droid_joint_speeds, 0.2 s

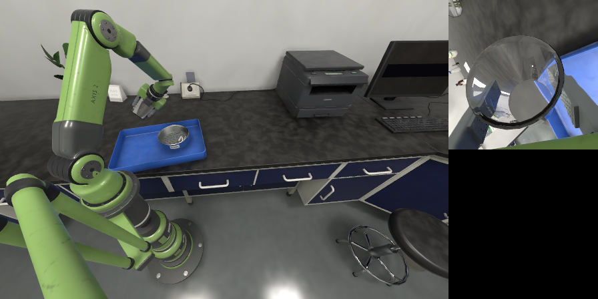R joints -22 39 101 -104 -74 -27, 304 312 968, -37 64 -67, 37 -56 -74, 71. Camera 61 -429 1386, 52 43 -73, 64 -77 0

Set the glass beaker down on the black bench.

[-0.29, -0.10, 0.02, -0.09, 0.60, -0.62, 0.41]
